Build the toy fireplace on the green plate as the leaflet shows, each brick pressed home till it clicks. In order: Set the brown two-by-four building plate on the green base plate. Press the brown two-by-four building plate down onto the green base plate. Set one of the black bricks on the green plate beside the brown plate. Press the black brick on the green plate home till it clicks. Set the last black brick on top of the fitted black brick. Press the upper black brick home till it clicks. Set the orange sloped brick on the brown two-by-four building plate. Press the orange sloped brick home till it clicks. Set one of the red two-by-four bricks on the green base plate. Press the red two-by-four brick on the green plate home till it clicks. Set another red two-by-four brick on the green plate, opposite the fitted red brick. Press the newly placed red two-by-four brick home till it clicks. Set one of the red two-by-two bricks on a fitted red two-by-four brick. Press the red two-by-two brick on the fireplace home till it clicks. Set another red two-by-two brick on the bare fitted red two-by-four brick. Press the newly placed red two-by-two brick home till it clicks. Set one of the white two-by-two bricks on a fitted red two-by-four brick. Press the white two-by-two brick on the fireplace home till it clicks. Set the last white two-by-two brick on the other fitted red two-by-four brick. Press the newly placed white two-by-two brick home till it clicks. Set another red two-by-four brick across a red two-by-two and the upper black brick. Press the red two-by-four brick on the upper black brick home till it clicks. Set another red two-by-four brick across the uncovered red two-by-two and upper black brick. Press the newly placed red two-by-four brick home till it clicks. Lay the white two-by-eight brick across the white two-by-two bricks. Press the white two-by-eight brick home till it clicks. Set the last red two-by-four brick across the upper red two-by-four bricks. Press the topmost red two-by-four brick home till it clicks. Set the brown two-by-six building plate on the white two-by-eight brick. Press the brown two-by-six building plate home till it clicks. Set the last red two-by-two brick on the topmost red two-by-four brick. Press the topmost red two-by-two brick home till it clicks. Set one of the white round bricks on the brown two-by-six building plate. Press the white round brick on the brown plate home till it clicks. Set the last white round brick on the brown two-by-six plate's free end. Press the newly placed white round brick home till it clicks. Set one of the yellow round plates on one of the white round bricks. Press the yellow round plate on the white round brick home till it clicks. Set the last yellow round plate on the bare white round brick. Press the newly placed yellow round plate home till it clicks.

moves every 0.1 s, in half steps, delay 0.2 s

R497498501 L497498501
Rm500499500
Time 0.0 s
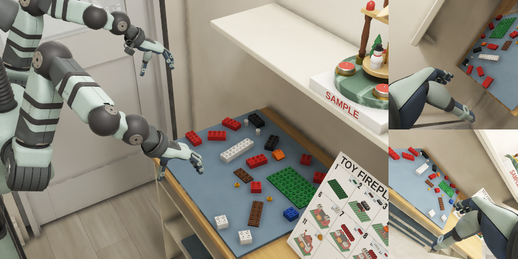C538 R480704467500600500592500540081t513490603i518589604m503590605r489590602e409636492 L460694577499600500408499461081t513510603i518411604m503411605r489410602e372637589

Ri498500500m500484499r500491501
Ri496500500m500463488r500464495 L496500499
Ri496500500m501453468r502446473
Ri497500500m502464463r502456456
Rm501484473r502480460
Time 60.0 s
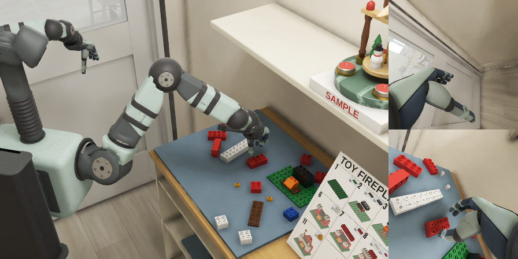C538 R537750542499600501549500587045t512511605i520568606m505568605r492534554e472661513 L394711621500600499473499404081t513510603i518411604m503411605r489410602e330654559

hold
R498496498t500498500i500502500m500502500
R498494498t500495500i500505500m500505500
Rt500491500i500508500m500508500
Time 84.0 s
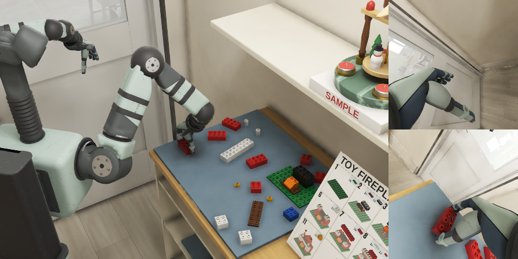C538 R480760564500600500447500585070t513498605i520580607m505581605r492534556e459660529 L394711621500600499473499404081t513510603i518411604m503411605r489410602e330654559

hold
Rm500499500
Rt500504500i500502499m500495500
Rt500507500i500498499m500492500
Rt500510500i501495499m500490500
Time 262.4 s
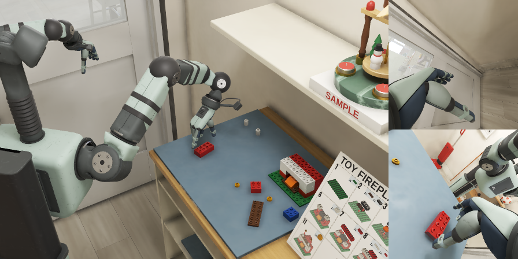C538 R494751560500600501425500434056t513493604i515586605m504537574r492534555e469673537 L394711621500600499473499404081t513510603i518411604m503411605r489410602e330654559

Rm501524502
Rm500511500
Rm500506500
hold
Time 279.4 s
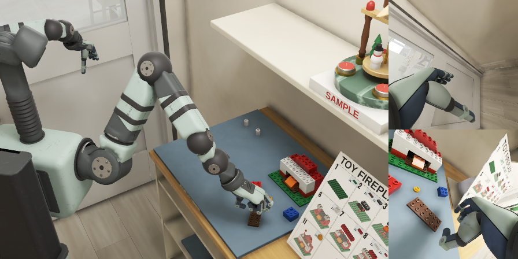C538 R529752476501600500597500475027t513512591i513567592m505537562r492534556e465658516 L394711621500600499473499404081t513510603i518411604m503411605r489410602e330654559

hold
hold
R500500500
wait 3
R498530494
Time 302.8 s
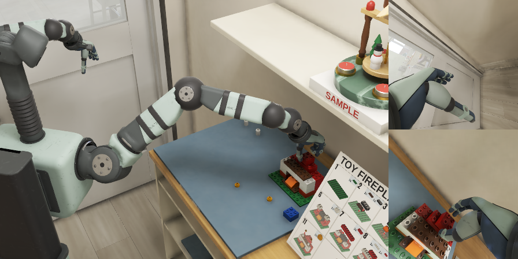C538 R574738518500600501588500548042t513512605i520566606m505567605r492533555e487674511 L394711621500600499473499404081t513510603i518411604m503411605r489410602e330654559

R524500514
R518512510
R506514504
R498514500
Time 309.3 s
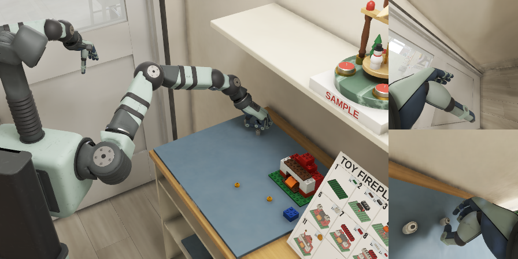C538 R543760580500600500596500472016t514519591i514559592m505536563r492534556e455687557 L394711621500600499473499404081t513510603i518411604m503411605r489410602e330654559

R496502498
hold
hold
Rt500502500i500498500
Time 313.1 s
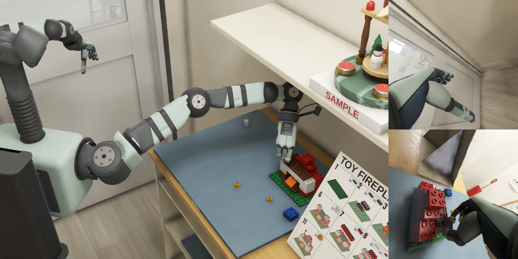C538 R559744522500600501472501404005t515525590i515550592m505537556r492535550e490695531 L394711621500600499473499404081t513510603i518411604m503411605r489410602e330654559

R492500498
R492502496
R494502496
R496502498
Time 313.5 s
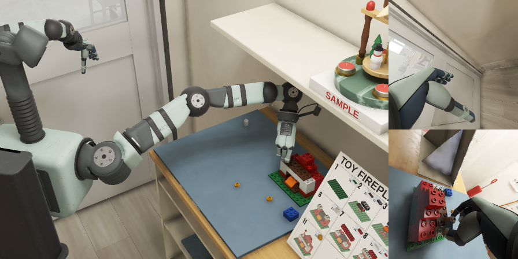C538 R558745522500600501472501404005t515525590i515550592m505537556r492535550e489695532 L394711621500600499473499404081t513510603i518411604m503411605r489410602e330654559

R496504498
R496504498
hold
hold
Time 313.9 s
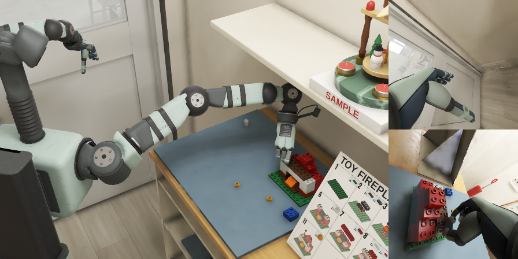C538 R558745522500600501472501404005t515526590i515550591m505537556r492535550e489694532 L394711621500600499473499404081t513510603i518411604m503411605r489410602e330654559

Rt500501500i500498499
R498500498t500500501i500499500
Rt500499500i500501500
Rt500499500
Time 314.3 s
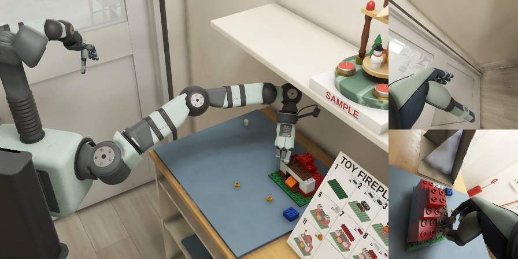C538 R558745522500600501472501404005t515526590i515550591m505537556r492535550e489694532 L394711621500600499473499404081t513510603i518411604m503411605r489410602e330654559

Rt500499500i500501500
R496498498t500498500i500502500
Rt499494500i499506500
Rt499492501i499509500m500499503r500499503
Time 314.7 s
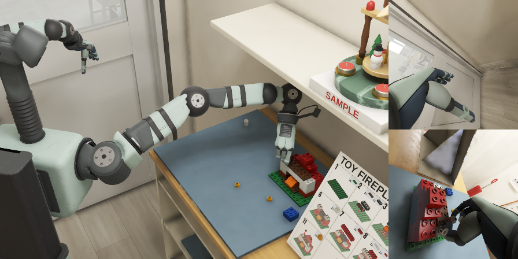C538 R558746522500600501472501404007t515524590i515551592m505537556r492535550e489695532 L394711621500600499473499404081t513510603i518411604m503411605r489410602e330654559

Rt499495500i499507500m500500504r500499504
Rt500499500m500500505
R496494498t500502500r500500503
R496486498m500500502e502494494
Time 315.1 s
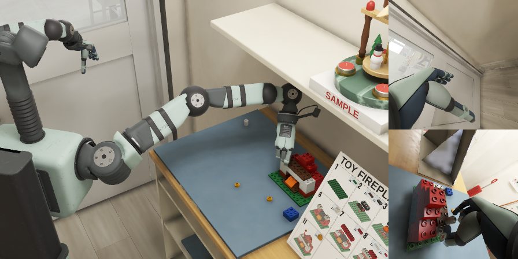C538 R558746522500600501472501404018t514517591i514559592m505537558r492534552e489694532 L394711621500600499473499404081t513510603i518411604m503411605r489410602e330654559

R496478496t500501500m500500501
R494472492m500500501
R492476486
R490488478
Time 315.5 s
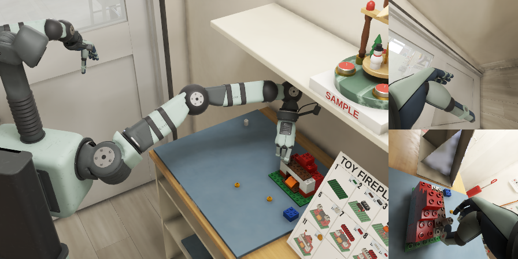C538 R558743522500600501472501404017t514519591i514560592m505537562r492534555e489693531 L394711621500600499473499404081t513510603i518411604m503411605r489410602e330654559

R490500478
R494508486
R498514496
R496520498
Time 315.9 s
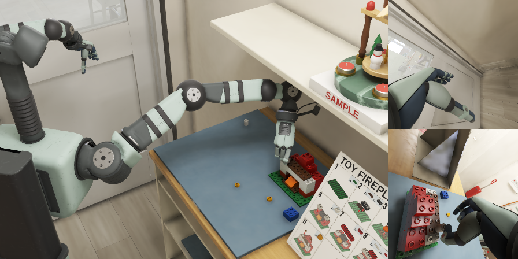C538 R557741518500600501472501404017t514519591i514560592m505537562r492534555e487689531 L394711621500600499473499404081t513510603i518411604m503411605r489410602e330654559

R496520498
R496518498
R498510496
R498494496
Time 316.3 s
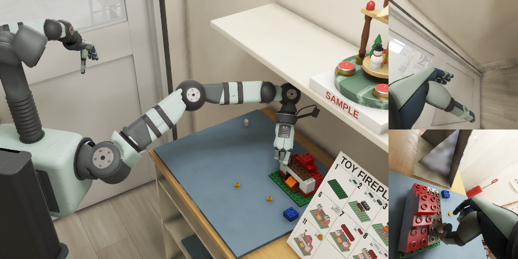C538 R557743518500600501472501404016t515520589i514560592m505537562r492534555e487689531 L394711621500600499473499404081t513510603i518411604m503411605r489410602e330654559

R498478496t498498503
R498462498
R494462498t500500501
R494478498t500501500
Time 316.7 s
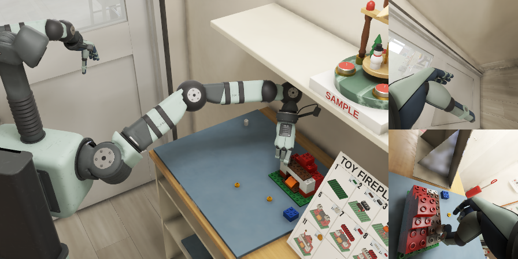C538 R557741518499600501472501404017t514519591i514560592m505537562r492534555e487689531 L395711621500600499473499404081t513510603i518411604m503411605r489410602e330654559

hold
hold
hold
hold
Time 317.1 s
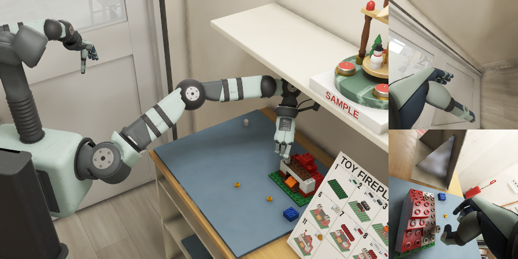C538 R557737518500600501472501404017t514519591i514560592m505537562r492534555e487688531 L394711621500600499473499404081t513510603i518411604m503411605r489410602e330654559

hold
R494498498
R494498498
hold
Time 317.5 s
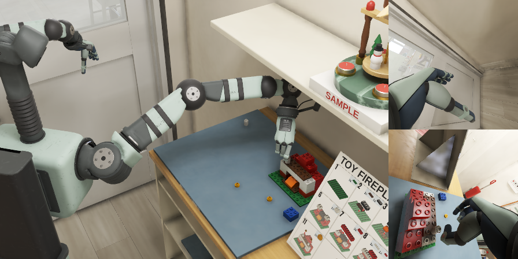C538 R557737518500600501472501404017t514519591i514560592m505537562r492534555e487688531 L394711621500600499473499404081t513510603i518411604m503411605r489410602e330654559

hold
R492498512500492498500
R488498530500482498500
R479498558500466500500
R471502584500452502500
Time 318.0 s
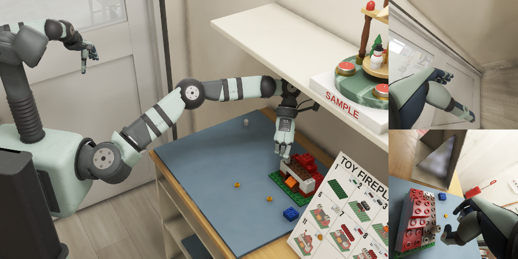C538 R556737519500600501474501403017t514519591i514560592m505537562r492534555e485687532 L394711621500600499473499404081t513510603i518411604m503411605r489410602e330654559

R465506602500442500500
R465514608500436500500
R465520608500434500500
R463524610500434502500
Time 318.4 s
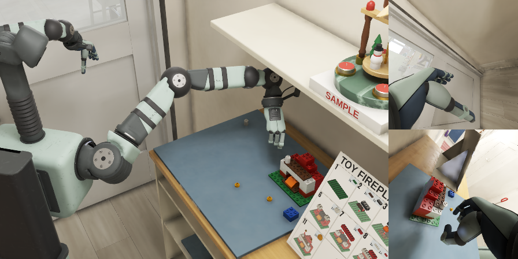C538 R552738533500600501502501400017t514519591i514560592m505537562r492534555e474682541 L394711621500600499473499404081t513510603i518411604m503411605r489410602e330654559

R463526610500436502500
R465530610500436500500
R465530612502434500500
R463528610502434502500
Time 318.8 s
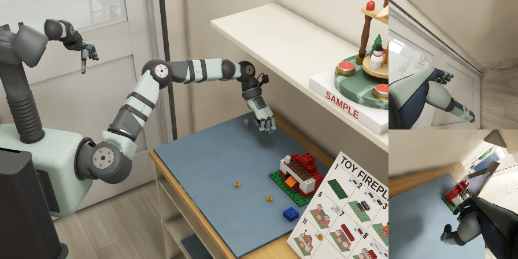C538 R544743561500600500555500416017t514519591i514560592m505537562r492534555e461682551 L394711621500600499473499404081t513510603i518411604m503411605r489410602e330654559

R465526602500440500500
R469522592500446500500e478528522
R479514566502460500500e488524516
R486508540502476500500e496514508
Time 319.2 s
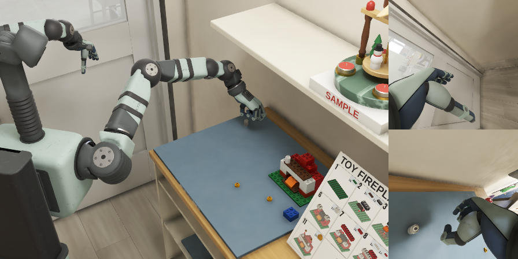C538 R537749585500600500587500451017t514519591i514560592m505537562r492534555e453685556 L394711621500600499473499404081t513510603i518411604m503411605r489410602e330654559

R492502516500488500500
hold
hold
hold
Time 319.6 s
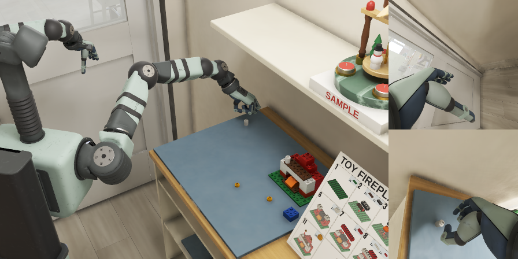C538 R534752595500600500596500471017t514519591i514560592m505537562r492534555e450688559 L394711621500600499473499404081t513510603i518411604m503411605r489410602e330654559

hold
hold
R500498498
hold
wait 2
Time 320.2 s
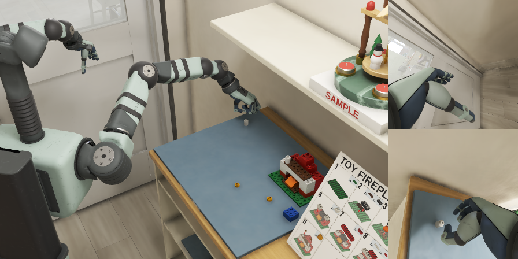C538 R534752595500600500596500471017t514519591i514560592m505537562r492534555e450688559 L394711621500600499473499404081t513510603i518411604m503411605r489410602e330654559

R498520496
R496540494
R496544496
R498536498
R498524498
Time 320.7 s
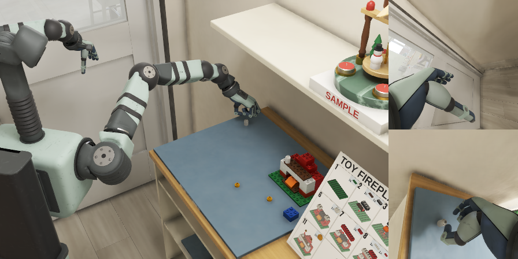C538 R534756595500600500596500471017t514519591i514560592m505537562r492534555e451690559 L394711621500600499473499404081t513510603i518411604m503411605r489410602e330654559

R498514498
hold
hold
hold
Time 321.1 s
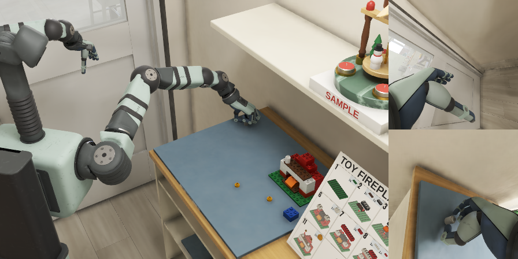C538 R534763595500600500596500471017t514519591i514560592m505537562r492534555e451693560 L394711621500600499473499404081t513510603i518411604m503411605r489410602e330654559

Rt501503499i501496500
Rt501507499i501493500
Rt501509500i501495500
Rt500502500i500495500
Rt500500501i500495500
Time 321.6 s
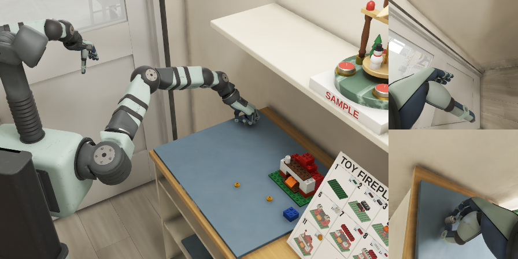C538 R534763595500600500596500471010t514523590i515555592m505537562r492534555e451693560 L394711621500600499473499404081t513510603i518411604m503411605r489410602e330654559

Rt500499500
Rt500502500
Rt500500499i500499499
Rt500502498i500497498m500500498r500500498
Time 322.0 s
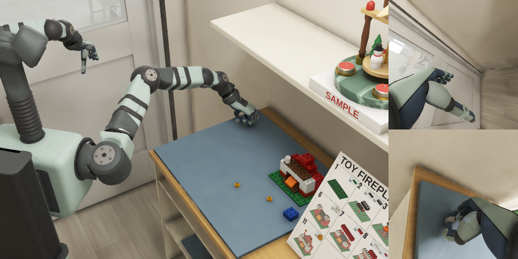C538 R534763595500600500596500471007t514525591i515551592m505537562r492534555e451693560 L394711621500600499473499404081t513510603i518411604m503411605r489410602e330654559

Rm500500497
Rt501503499i501496499r500500497
Rm500500497
R498494498r500500498
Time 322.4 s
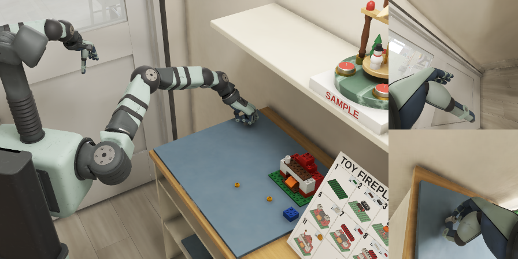C538 R534763595500600500596500471006t514525590i515550591m505537560r492534554e451693560 L394711621500600499473499404081t513510603i518411604m503411605r489410602e330654559

R498484498t500503499m500500497r500500498
R500470490
R504454478502496500500
R514442458502490500500r500501499
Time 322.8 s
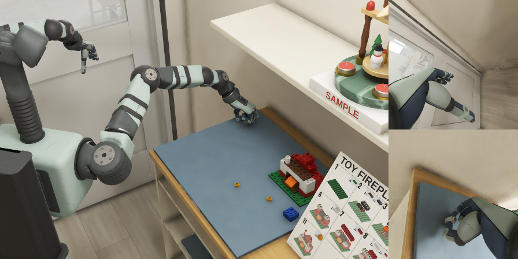C538 R534761595500600500596500471005t515525591i516549592m505537557r492534551e451692560 L394711621500600499473499404081t513510603i518411604m503411605r489410602e330654559

R523432430500482500500
R531430410500478500500e498450472
R535432398500476500500
R537438394500474500500
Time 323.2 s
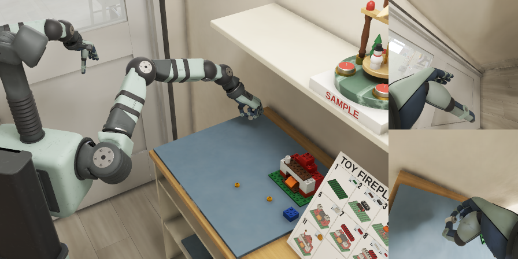C538 R538748584500600501598500481005t515525590i516550592m505537556r492535550e450683556 L394711621500600499473499404081t513510603i518411604m503411605r489410602e330654559

R537448394500474500500
R539462392500474500500
R537478394500474500500
R537490394500474500500
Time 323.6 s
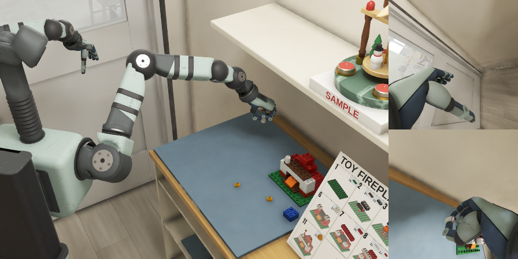C538 R546738564500600501600500498005t515525590i516550592m505537556r492535550e452672547 L394711621500600499473499404081t513510603i518411604m503411605r489410602e330654559

R537494394500474498500
R537496394500474498500e561492439
R537496394500474500500e565498431
R537496394500474500500
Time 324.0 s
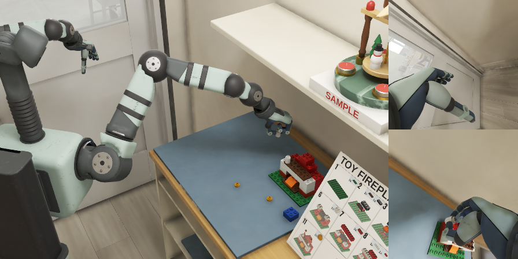C538 R555735541500600501598500518005t515525590i516550592m505537556r492535550e463666535 L394711621500600499473499404081t513510603i518411604m503411605r489410602e330654559

R537494394500474500500
R533500404500476500500
R525510422500480498500
R516520448500488498500
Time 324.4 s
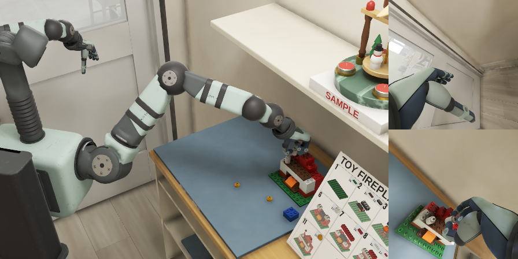C538 R564736515500600501592500540005t515525590i516550592m505537556r492535550e477666517 L394711621500600499473499404081t513510603i518411604m503411605r489410602e330654559

R508528474500494500500
R502530492
R498526498
R498516498
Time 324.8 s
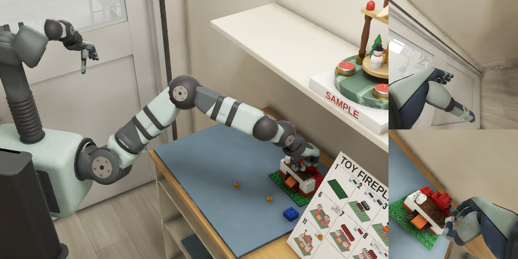C538 R568740506500600501588500547005t515525590i516550592m505537556r492535550e484670506 L394711621500600499473499404081t513510603i518411604m503411605r489410602e330654559

hold
hold
hold
hold
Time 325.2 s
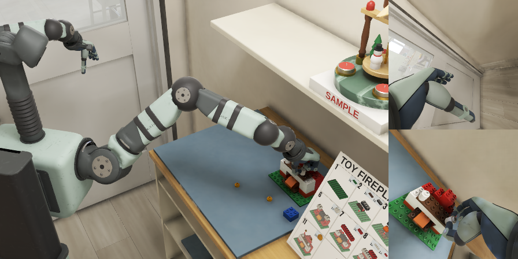C538 R568745505500600501588500547005t515525590i516550592m505537556r492535550e486672506 L394711621500600499473499404081t513510603i518411604m503411605r489410602e330654559

hold
R498502496
R500504494
R502506496
R502504498
R500502498
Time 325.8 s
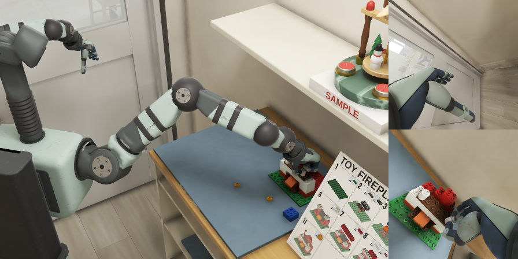C538 R568745505500600501588500547005t515525590i516550592m505537556r492535550e486672506 L394711621500600499473499404081t513510603i518411604m503411605r489410602e330654559

R500502498
R498504498
R496504498
hold
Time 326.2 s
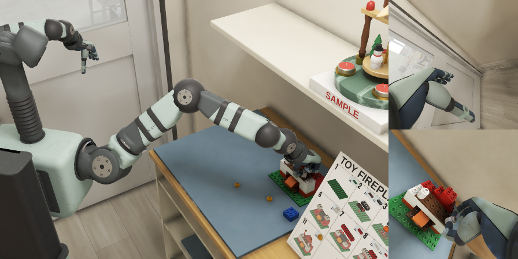C538 R569746505500600501588500547005t515525590i516550592m505537556r492535550e487673506 L394711621500600499473499404081t513510603i518411604m503411605r489410602e330654559

hold
Rt501502499i500498499
Rt500501500i500499500
Rt500499500i500501500
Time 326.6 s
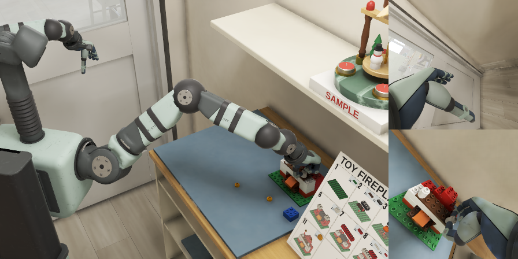C538 R569747505500600501588500547005t515525590i516550591m505537556r492535550e487673506 L394711621500600499473499404081t513510603i518411604m503411605r489410602e330654559

hold
R498498500t500499500i500501500
Rt500498500i500501500
Rt500496500i500503500
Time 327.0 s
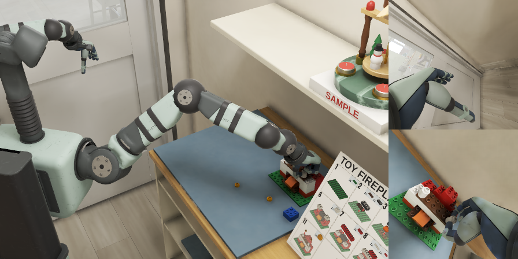C538 R569747505500600501588500547007t515525590i516551591m505537556r492535550e487673506 L394711621500600499473499404081t513510603i518411604m503411605r489410602e330654559

Rt499493501i499508500m500500502r500500502
Rt499495500i499508500m500500504r500499503
Rt499498500m500500505r500499504
R498496498i499502500r500499503
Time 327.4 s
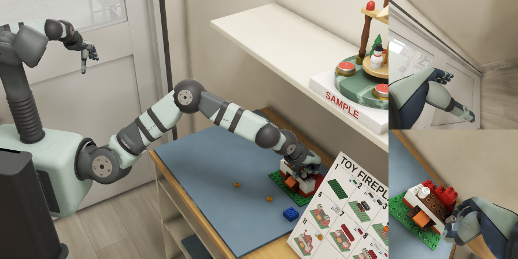C538 R569747505500600501588500547012t515520591i515554591m505537556r492535550e487673506 L394711621500600499473499404081t513510603i518411604m503411605r489410602e330654559

R496486498t500501500m500500502r500500502
R498476498m500500501
R504474502m500500501r500500501
R512478506
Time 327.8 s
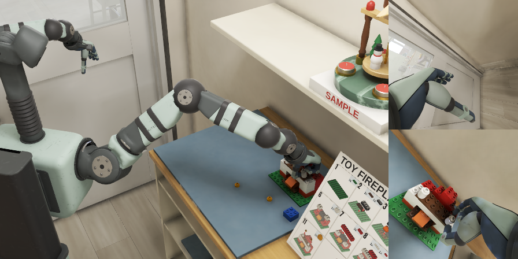C538 R569746505500600501588500547017t514518591i514559591m505537561r492534554e487673506 L394711621500600499473499404081t513510603i518411604m503411605r489410602e330654559

R516488510
R516496510
R510504506
R502510500
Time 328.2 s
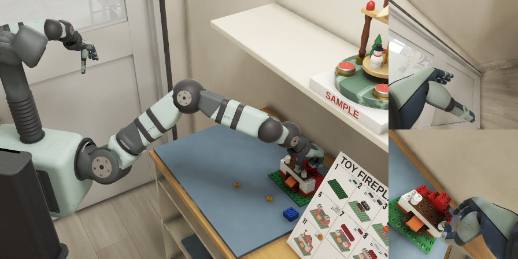C538 R572742506500600501588500547017t514519591i514559591m505537562r492534555e487673504 L394711621500600499473499404081t513510603i518411604m503411605r489410602e330654559

R498516498
R496522498
R496520498
R498516498500500500500
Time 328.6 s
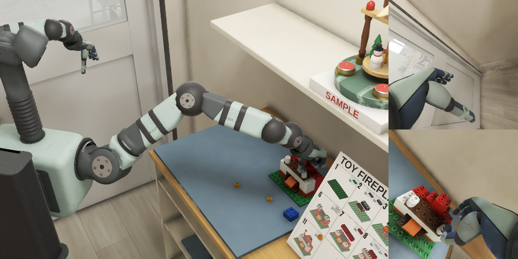C538 R573744507500600501588500547016t514519590i514559591m505537562r492534555e488674504 L394711621500600499473499404081t513510603i518411604m503411605r489410602e330654559

R500502498
R500488498t502498503
R498470498t502497503
R494458498
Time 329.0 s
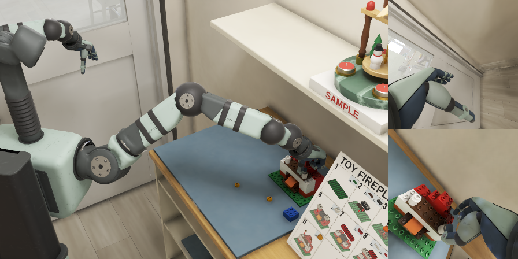C538 R573744507500600500588500547015t513521589i514559591m505537562r492534555e489675504 L394711621500600499473499404081t513510603i518411604m503411605r489410602e330654559

R494468498t499500500
Rt499501499
hold
hold
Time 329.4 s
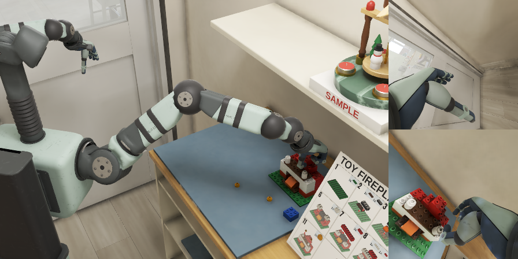C538 R573738507500600501588500547017t515518591i514559591m505537562r492534555e487672503 L394711621500600499473499404081t513510603i518411604m503411605r489410602e330654559

R498498498
hold
R494494498
R494496500
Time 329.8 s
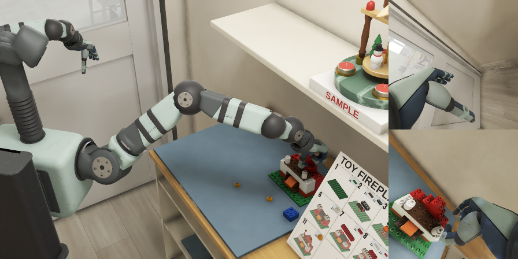C538 R573738507500600501588500547016t514519590i514559591m505537562r492534555e487672503 L394711621500600499473499404081t513510603i518411604m503411605r489410602e330654559

hold
hold
hold
hold
